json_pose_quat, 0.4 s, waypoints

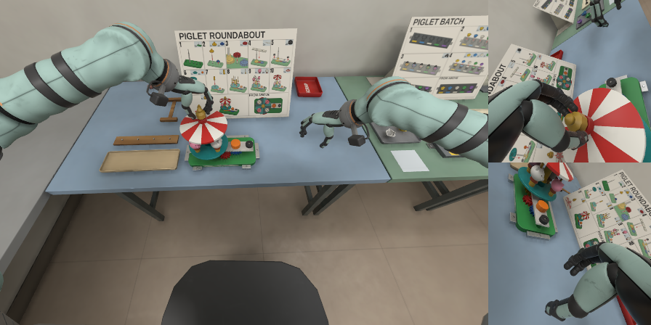R 513 -197 122, 0 0 -100, 70 71 0, 51, tips 13 8 105, 20 71 105, 5 71 106. L 543 130 191, -1 2 -100, -65 76 2, 28, tips 12 -19 104, 20 -59 105, 5 -60 105. Base. Head 1 46. Camera 170 1 517, 54 1 -84, 2 -100 0
{"right": {"position": [0.513, -0.197, 0.122], "rotation": [0.002, -0.379, -0.926, 0.001], "gripper": 0.051, "thumb": [0.013, 0.008, 0.105], "index": [0.020, 0.071, 0.105], "middle": [0.005, 0.071, 0.106]}, "left": {"position": [0.543, 0.130, 0.191], "rotation": [0.001, 0.347, -0.938, -0.009], "gripper": 0.028, "thumb": [0.012, -0.019, 0.104], "index": [0.020, -0.059, 0.105], "middle": [0.005, -0.060, 0.105]}, "base": [0.000, 0.000, 0.000], "head": [0.017, 0.803]}

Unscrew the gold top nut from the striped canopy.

{"right": {"gripper": 0.050, "thumb": [0.012, 0.008, 0.105], "index": [0.020, 0.070, 0.105]}, "left": {"position": [0.544, 0.129, 0.190], "rotation": [0.003, -0.084, -0.996, -0.006], "gripper": 0.030, "thumb": [0.013, -0.018, 0.104], "middle": [0.005, -0.061, 0.105]}, "base": [0.000, 0.000, 0.001]}
